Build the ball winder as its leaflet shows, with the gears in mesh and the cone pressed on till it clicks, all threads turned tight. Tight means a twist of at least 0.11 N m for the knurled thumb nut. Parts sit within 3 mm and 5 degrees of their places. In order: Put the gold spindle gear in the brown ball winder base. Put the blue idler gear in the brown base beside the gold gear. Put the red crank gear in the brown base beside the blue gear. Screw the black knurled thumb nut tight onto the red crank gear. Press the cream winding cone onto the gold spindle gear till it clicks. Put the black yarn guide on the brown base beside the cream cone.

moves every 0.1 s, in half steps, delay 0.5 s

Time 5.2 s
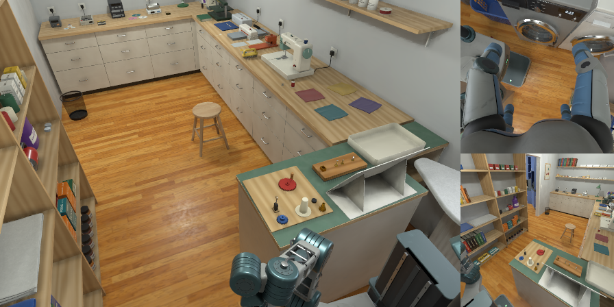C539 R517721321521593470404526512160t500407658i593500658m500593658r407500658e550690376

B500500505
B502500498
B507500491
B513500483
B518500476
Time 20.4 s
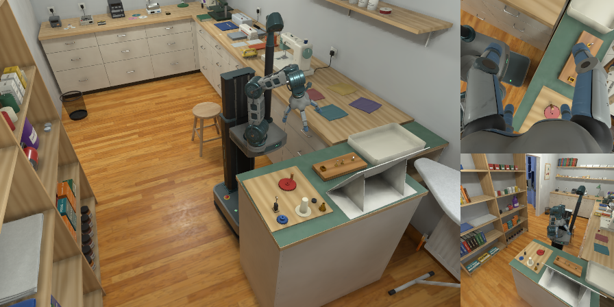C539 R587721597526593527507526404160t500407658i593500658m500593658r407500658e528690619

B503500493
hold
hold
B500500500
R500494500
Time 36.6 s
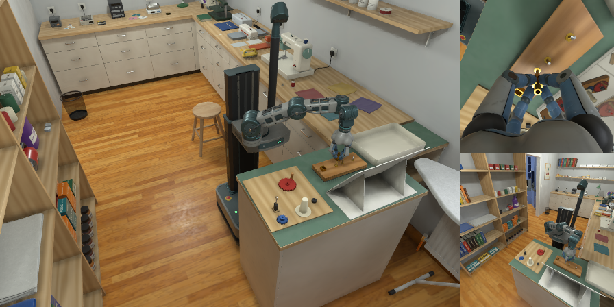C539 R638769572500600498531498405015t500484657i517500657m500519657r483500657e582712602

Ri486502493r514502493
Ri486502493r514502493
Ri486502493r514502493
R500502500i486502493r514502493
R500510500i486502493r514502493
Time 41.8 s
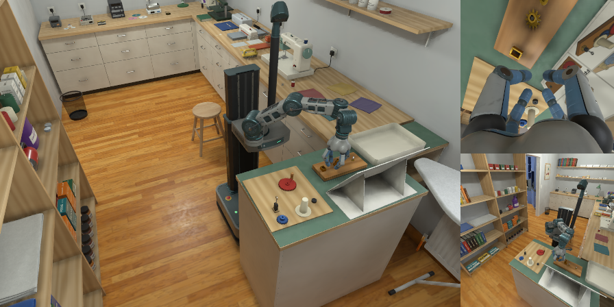C539 R621762545493600493515494401036t500472658i528500657m500528657r472500657e575700592

R406484457487512494500e445456524
R413484470487508491500e450460535
R421488483487508489500e455468545
R432492499487508489500e462474554
R441494510487508489500e470480557
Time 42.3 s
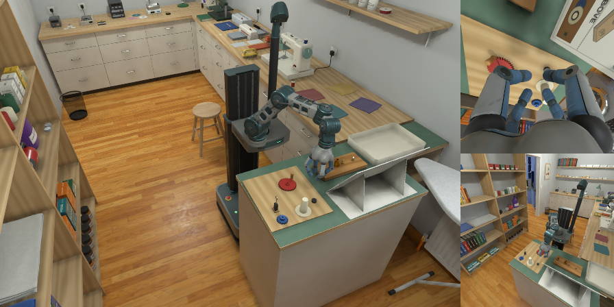C539 R594758524489599489496488401036t500472658i528500657m500528657r472500657e559687586

R450498517487508489500e478484558
R460502520489508489500e486490557
R469504523491508489500e492494551
R477504524493506489500e497498546
R486504521495506491500e500500540
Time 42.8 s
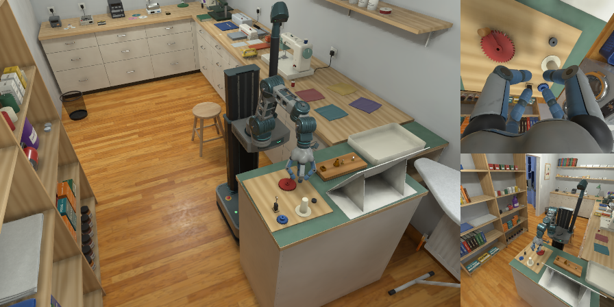C539 R573755519497597477486477404036t500472658i528500657m500528657r472500657e547677596

R490504517495506493500e503500530
R494502513e502500522
R497500508498500498500e501500512
R498502502500500498500
hold
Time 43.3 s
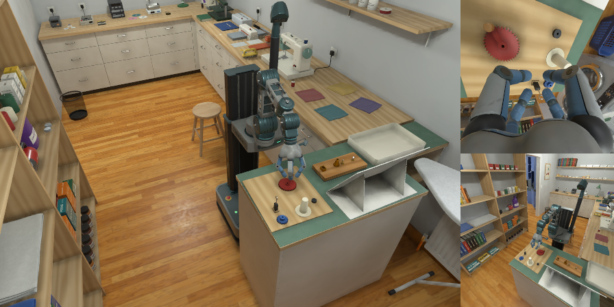C539 R564756524506595469477471407036t500472658i528500657m500528657r472500657e543675611

R500500500
hold
hold
R497500488500502500500
R495502469500504500500
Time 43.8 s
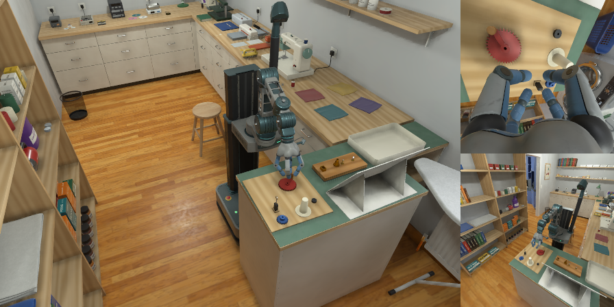C539 R563757527508594467474470408036t500472658i528500657m500528657r472500657e543675616

R492506443500508500500
R491508420500510500500
R486508404502512500500
R483510396502512500500
R479518397508512501500
R474528405518508502500
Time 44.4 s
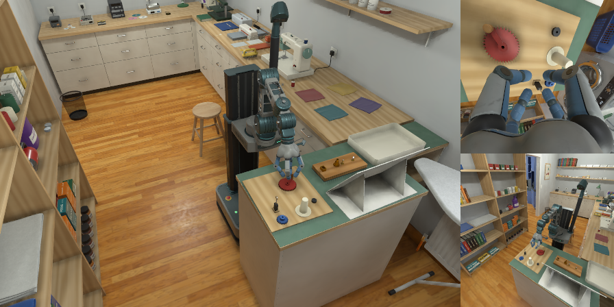C539 R563756524507594467473470409036t500472658i528500657m500528657r472500657e543675613

R473538421526504503500
R472546443528502503500
R478550463526502503500
R484552478520500502500
R489550487516500502500
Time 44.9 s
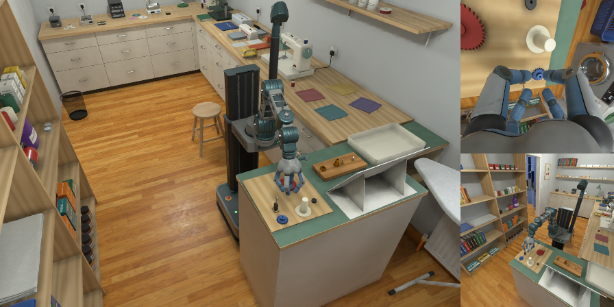C539 R559759499504595470464473411036t500472658i528500657m500528657r472500657e546679588

R493542491512500501500
R496528496506500501500
hold
hold
hold
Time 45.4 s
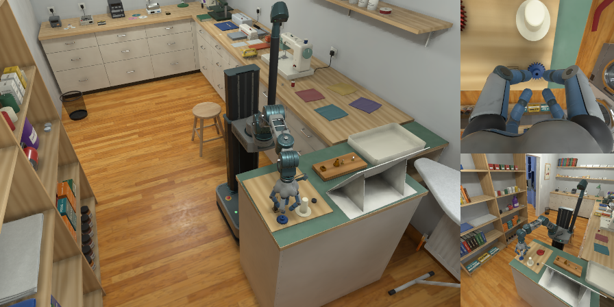C539 R553772486501600494462495408036t500472658i528500657m500528657r472500657e545698562

hold
R500516498
R502532496
R502540496
R500534498
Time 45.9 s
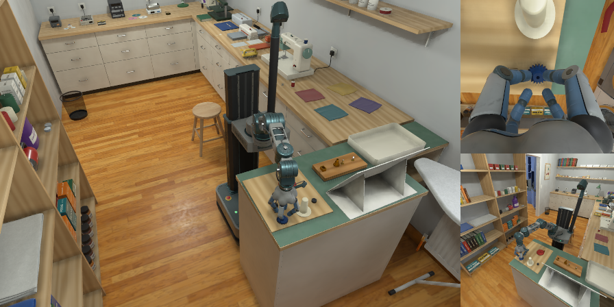C539 R552778486500600500462500407036t500472658i528500657m500528657r472500657e545704557

R500520502
R500508500
hold
Rt500505500i495500500m500495500r504500500
hold
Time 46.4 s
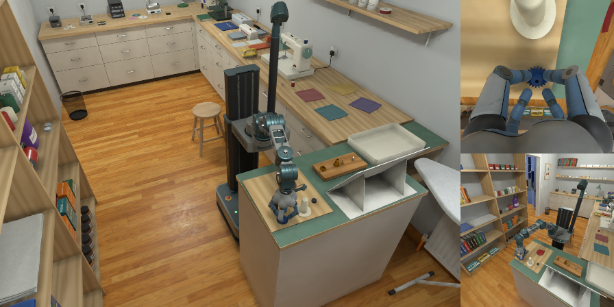C539 R552783485500600500462500407036t500472658i528500657m500528657r472500657e545706556

Rt500505500i495500500m500495500r504500500
Rt500506500i495500500m500495500r504500500
Rt500505500i495500500m500495500r504500500
Rt500506500i495500500m500495500r504500500
Rt500501500i495500500m500499500r504500500
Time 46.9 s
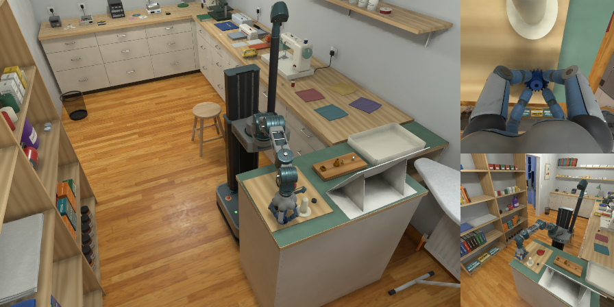C539 R552786485500600500462500407034t500473658i527500657m500527657r473500657e545707555

Ri495500500r505500500
Rt500504498i498500499m500496498r502500499
Rt500508497i493500496m500490496r507500496
Rt500511495i487500493m500484493r513500493
Rt500512495i485500492m500483492r515500493
